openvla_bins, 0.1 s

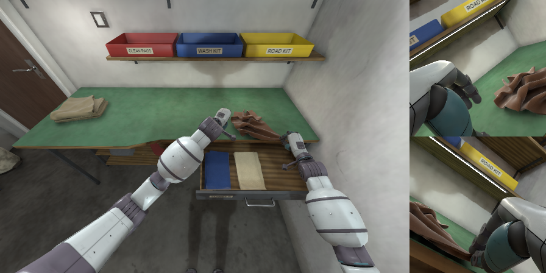R 464 17 809, 5 -9 99, 5 -99 -9, 0, tips 19 49 153, 30 64 155, 7 64 154. L 114 -73 785, 16 26 95, -31 93 -20, 57, tips 21 -19 154, 30 -97 155, 6 -97 155. Base. Head 0 49. Camera 1464, 0 -66 -75

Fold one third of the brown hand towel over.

128 128 128 128 128 128 0 128 128 128 128 128 128 128 128 128 140 133 131 127 127 127 156 128 128 128 128 128 128 128 128 128 128 128 128 128 128
